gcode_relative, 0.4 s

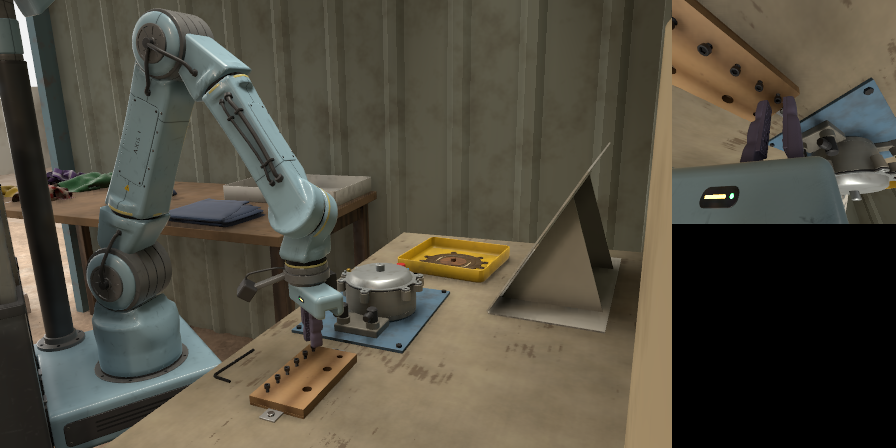R 257 -307 41, 0 -1 -100, 8 100 -1, 15. Base. Camera -103 -985 405, 51 83 -24, 85 -53 -4

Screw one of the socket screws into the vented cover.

G91 G1 X0.1 Y-2.9 Z-7.9
